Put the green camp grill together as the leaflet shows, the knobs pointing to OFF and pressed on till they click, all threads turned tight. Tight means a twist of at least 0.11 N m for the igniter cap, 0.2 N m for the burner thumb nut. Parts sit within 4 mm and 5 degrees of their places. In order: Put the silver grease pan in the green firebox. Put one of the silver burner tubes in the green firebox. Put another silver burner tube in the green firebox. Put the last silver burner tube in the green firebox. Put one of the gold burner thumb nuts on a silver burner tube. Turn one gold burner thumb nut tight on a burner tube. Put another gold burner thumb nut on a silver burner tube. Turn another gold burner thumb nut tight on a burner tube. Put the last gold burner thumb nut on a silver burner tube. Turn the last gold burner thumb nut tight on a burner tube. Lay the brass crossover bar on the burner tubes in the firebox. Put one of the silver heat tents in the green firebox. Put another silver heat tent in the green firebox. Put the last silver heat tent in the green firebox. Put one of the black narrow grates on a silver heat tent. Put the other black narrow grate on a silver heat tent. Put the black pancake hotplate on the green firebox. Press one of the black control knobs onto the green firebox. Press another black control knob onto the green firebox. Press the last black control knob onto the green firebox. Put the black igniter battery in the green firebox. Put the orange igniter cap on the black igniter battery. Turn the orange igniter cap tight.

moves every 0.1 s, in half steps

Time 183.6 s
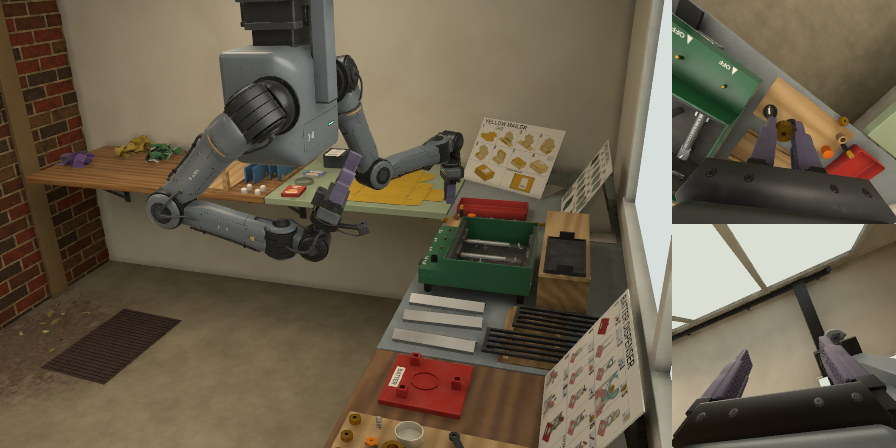C522 R506596565542411486517493598094e398627596 L594697764500600500491500600023e524648708

L547502407498514499500
L548500410500516500500
L546500409500516500500
L544502410498516499500
L545502411498516499500
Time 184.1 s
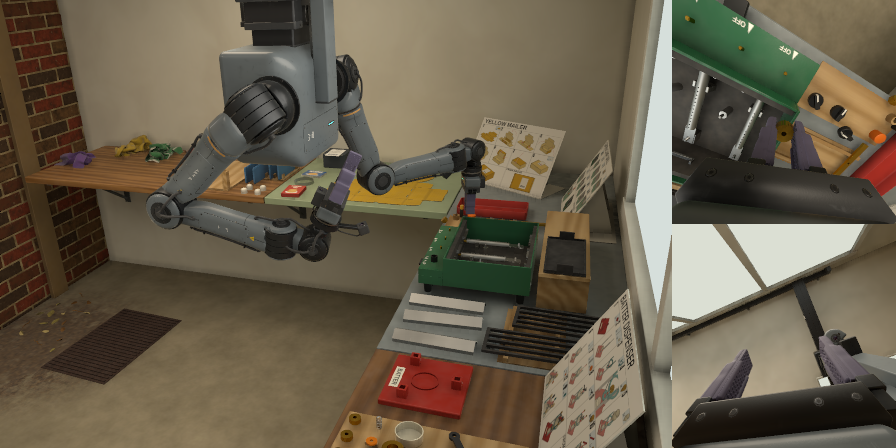C522 R506596565542411486517493598094e398627596 L607698739500600500506500600023e525650701

L548500410500516500500
L546498409500516500500
L544500408498514499500
L546502409498514499500
L546500409500516500500
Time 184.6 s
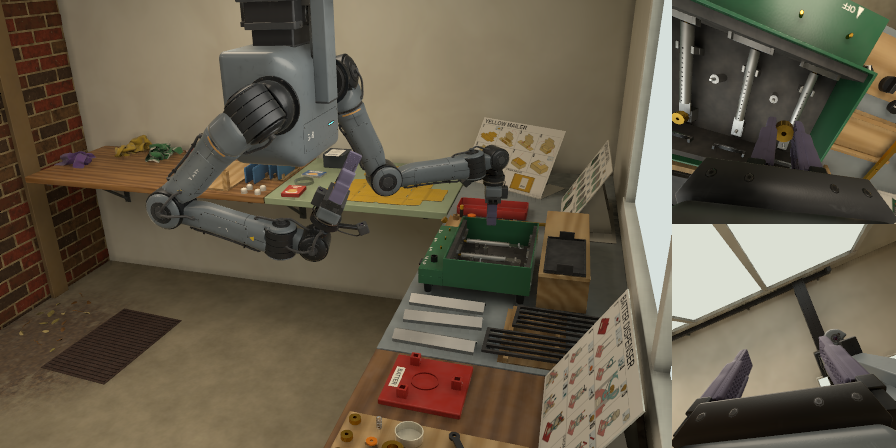C522 R506596565543411486517493598094e398627596 L620698713500600500521500598023e532648695

L545500411500516500500
L545500411498516499500
L544506414498514499500
L532536438501510498500
L517564466501506498500
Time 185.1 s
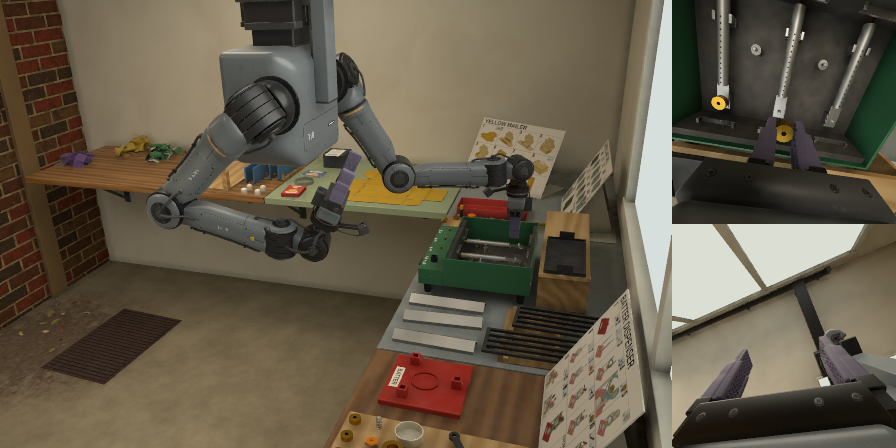C522 R506596565542411486517493598094e398627596 L631699692500600500533500594023e541644688

L504566487
L502548496
L502526501
L499512502
L499504502
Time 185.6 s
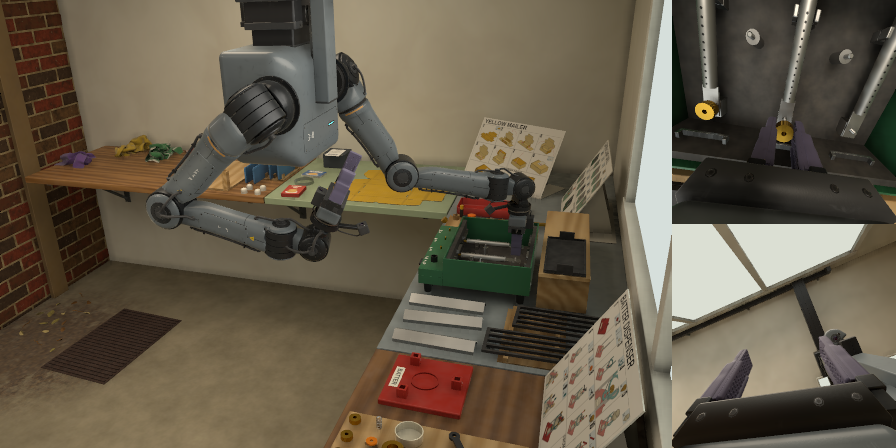C522 R506596565543411486517493598094e398627596 L632713689500600500535500594023e543643686

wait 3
L500500500
hold
hold
L500502500
L499506502
L499510502499500502500
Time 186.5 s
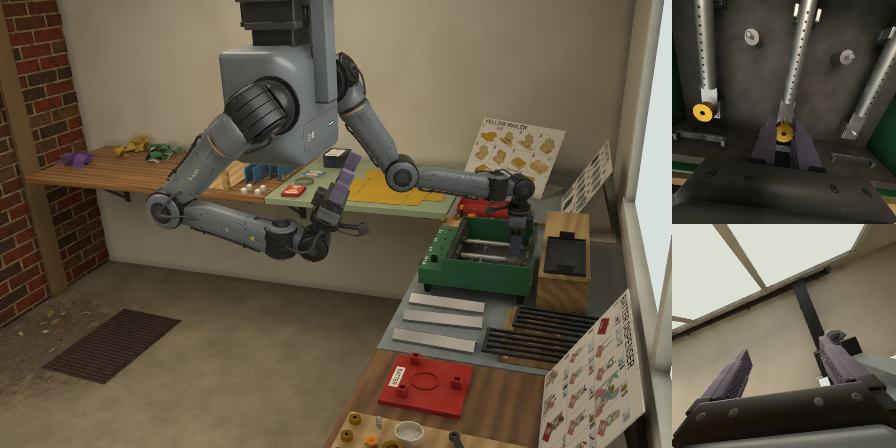C522 R506596565543411486517493598094e398627596 L632713689500600500535500594023e543643686

L499510502
L502510501
L500512500
L500510500
L500510500
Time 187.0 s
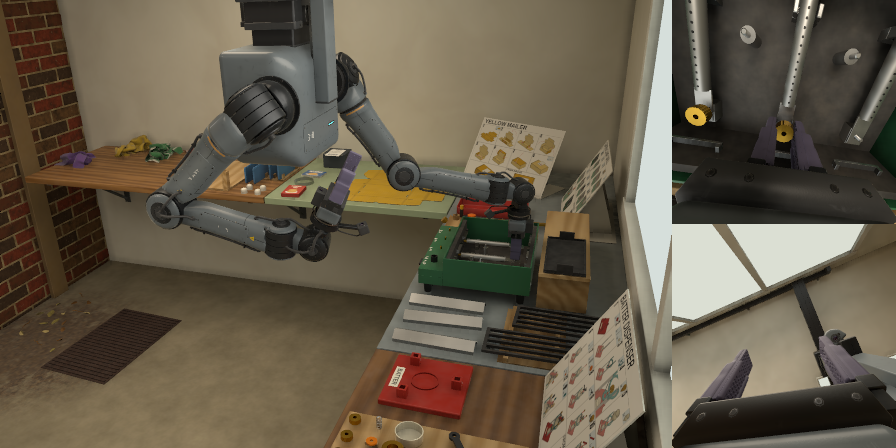C522 R506596565543411486517493598094e398627596 L632717689500600499535501594023e544642686

L500508500
L500500500500500500490
hold
hold
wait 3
L500500500500548500500
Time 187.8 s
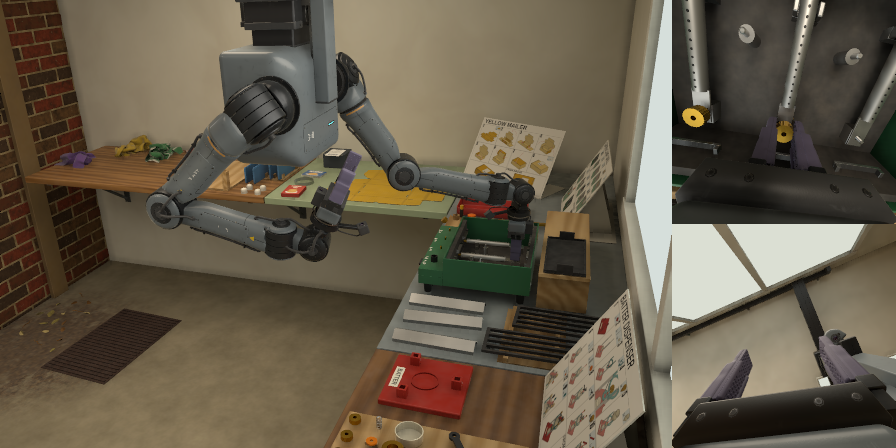C522 R506596565543411486517493598094e398627596 L632717689500600500539500592022e544642686

L500500500500596500500
L500500500500610500500
L501500498500614500500
L499500497498614499500
L499500497498612499500
